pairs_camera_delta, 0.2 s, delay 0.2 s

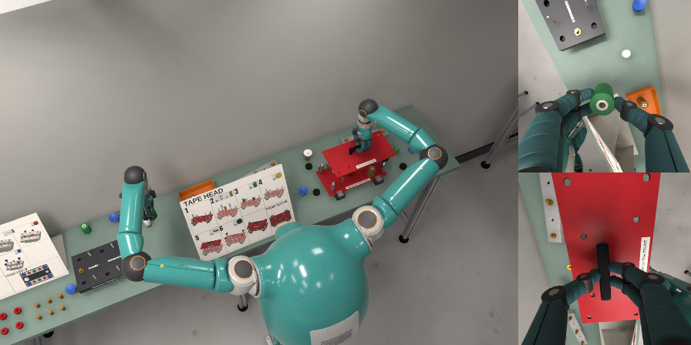R 415 -110 1944, 3 55 84, 38 77 -52, 9, tips 0 -14 145, 12 12 146, -12 12 146. L -404 141 1749, 3 55 84, -1 -84 55, 24, tips 0 20 145, 12 -22 147, -12 -21 146. Base. Camera 2639, -4 -55 -83

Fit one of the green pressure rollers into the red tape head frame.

R: position x=+0 y=-1 z=-2 rotation rx=-0.1 ry=+0.0 rz=+0.0 grip=-9 thumb thumb_x=+0 thumb_y=+38 thumb_z=-27 index index_x=+0 index_y=-34 index_z=-22 middle middle_x=+0 middle_y=-32 middle_z=-19 | L: position x=+82 y=-28 z=-71 rotation rx=-0.1 ry=-3.2 rz=-4.6 grip=-15 thumb thumb_x=+0 thumb_y=-15 thumb_z=-6 index index_x=+0 index_y=+13 index_z=-4 middle middle_x=+0 middle_y=+12 middle_z=-4 | base forward=+0 left=+0 turn_left=+0.0
